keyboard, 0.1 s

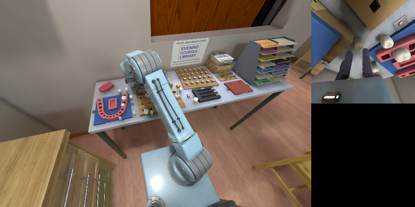R -173 559 596, 0 100 0, -27 0 -96, 26. Base. Head -14 51. Camera 1533, 0 78 63, 100 0 0

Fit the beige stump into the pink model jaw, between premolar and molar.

> a1 f2
